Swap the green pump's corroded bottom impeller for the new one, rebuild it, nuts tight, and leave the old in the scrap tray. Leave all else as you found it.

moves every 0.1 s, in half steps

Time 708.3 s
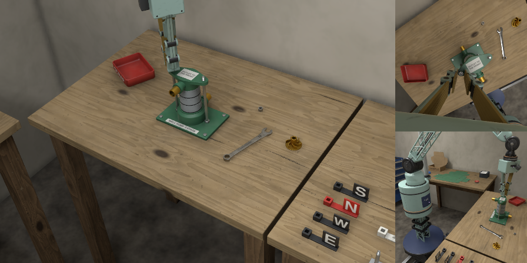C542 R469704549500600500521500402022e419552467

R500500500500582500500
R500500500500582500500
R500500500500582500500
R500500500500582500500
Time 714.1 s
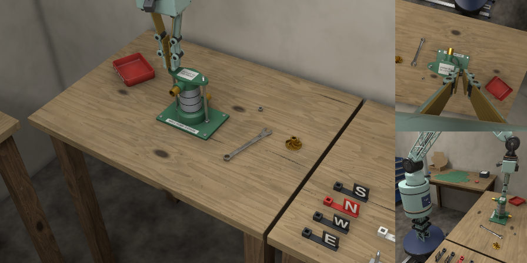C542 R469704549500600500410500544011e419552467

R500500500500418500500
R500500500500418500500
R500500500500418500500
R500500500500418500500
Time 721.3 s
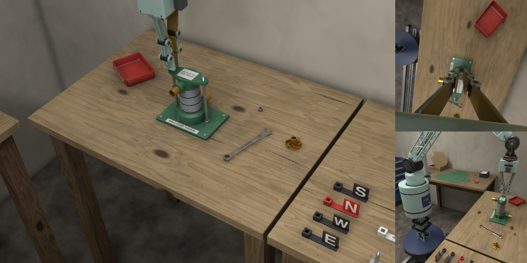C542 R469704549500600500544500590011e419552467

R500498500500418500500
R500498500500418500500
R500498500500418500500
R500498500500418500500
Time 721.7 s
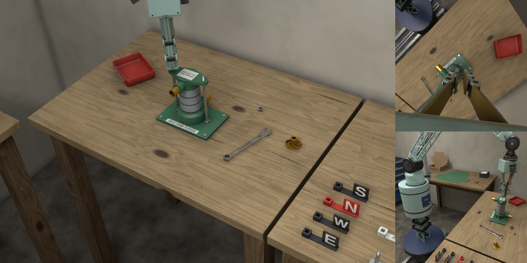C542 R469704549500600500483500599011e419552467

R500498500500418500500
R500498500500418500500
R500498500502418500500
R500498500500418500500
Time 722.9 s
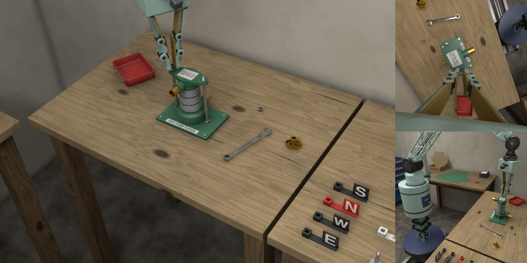C542 R469704549500600500410500456011e419552467

R500498500500418500500
R500498500500418500500
R500498498500418500500
R500498500500418500500
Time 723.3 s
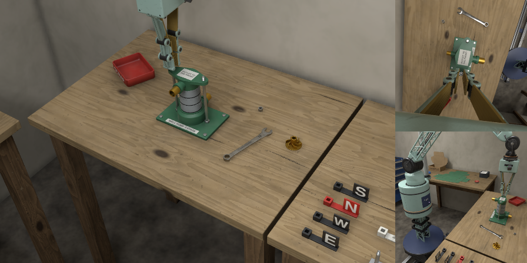C542 R469704549500600500453500412011e419552467

R500498500500420500500
R500498500500420500500
R500498500500418500500
R502498500500418500500
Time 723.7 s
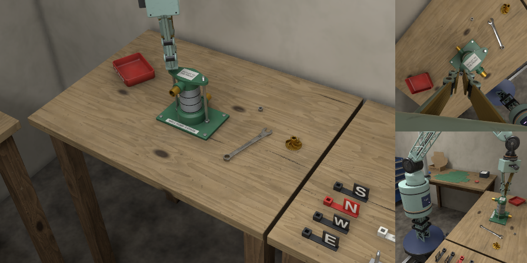C542 R469704549500600499513499401011e419552467

R502498500500418500500
R500498500500418500500
R500498500500418500500
R500498500500436500510
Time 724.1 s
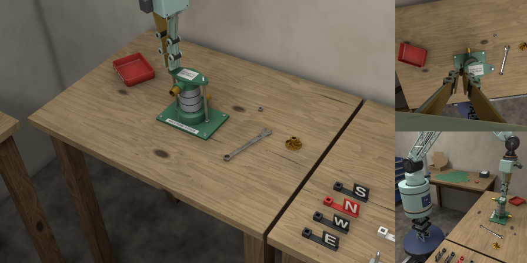C542 R469704549500600500567500426011e419551467

R500498500500470500500
hold
hold
R500502500500520500500
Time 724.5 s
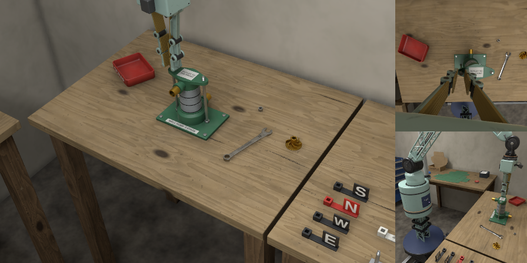C542 R469704549500600500571500429022e419551467

R500502500500552500500
R500500500500574500500
R500500500500582500500
R500500500500582500500
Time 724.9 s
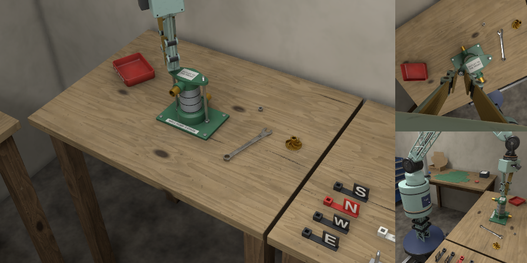C542 R469704549500600500524500403022e419551467

R500500500500582500500
R500500500500582500500
R500500500500582500500
R500500500500582500500
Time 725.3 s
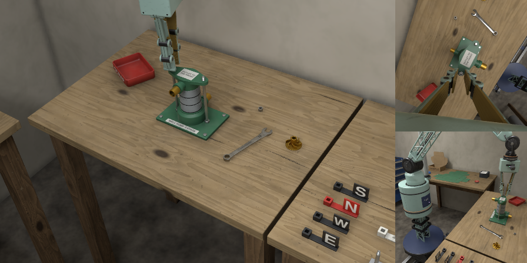C542 R469704549500600500463500407022e419552467

R500500500500582500500
R500500500500582500500
R500500500500582500500
R500500500500582500500
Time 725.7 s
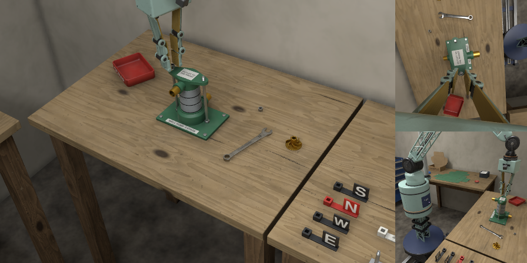C542 R469704549500600500416500446022e419552467

R500498500500580500500
R500500500500580500500
R500500500500582500500
R500500500500582500500
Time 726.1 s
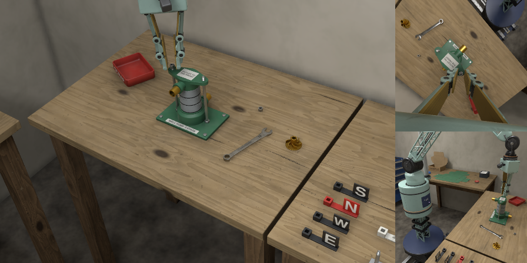C542 R469704549500600500400500505022e419551467

R500500500500582500500
R500500500500582500500
R500500500500582500500
R500500500500582500500
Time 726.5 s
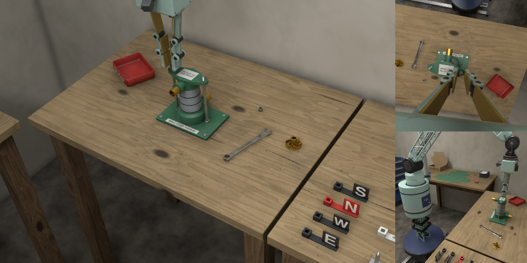C542 R469704549500600500422500562022e419551467

R500500500500582500500
R500500500500580500500
R500500500500580500500
R500500500500582500500
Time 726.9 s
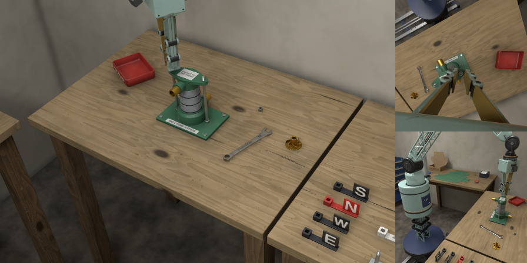C542 R469704549500600500472500596022e419551467

R500500500500582500500
R500500500500582500500
R500500500500582500500
R500500500500582500500
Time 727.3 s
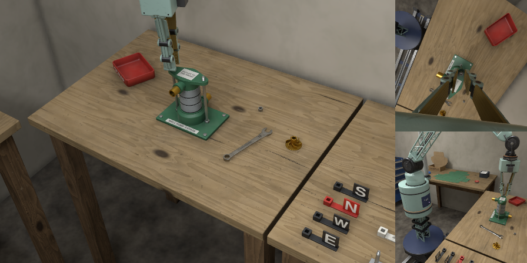C542 R469704549500600500533500594022e419551467

R500500500500582500500
R500500500500582500500
R500500500500580500500
R500500500500580500500
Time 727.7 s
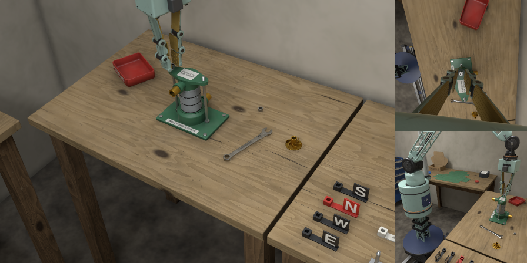C542 R469704549500600500582500558022e419551467

R500500500500580500500
R500500500500558500500
R500500500500524500500
hold
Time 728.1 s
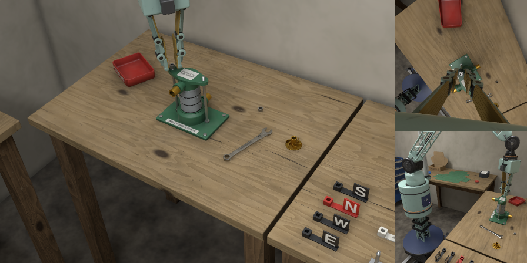C542 R469704549500600500596500527022e419551467

hold
R500500500500500500478
hold
hold
hold
